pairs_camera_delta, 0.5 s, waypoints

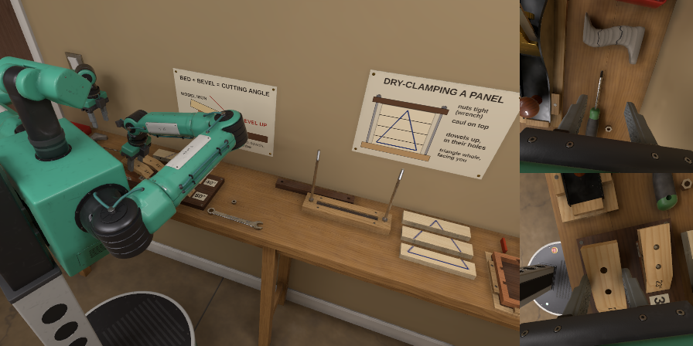R -480 -34 1304, -30 67 68, 40 -56 73, 43. L -687 -223 1456, -2 78 63, 36 -58 73, 54. Base. Camera 885, 2 -78 -62

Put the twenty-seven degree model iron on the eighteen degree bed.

R: position x=-4 y=+10 z=+9 rotation rx=+0.5 ry=-1.9 rz=-1.0 grip=-10 | L: position x=+1 y=+0 z=-1 | base forward=+0 left=+0 turn_left=+0.0
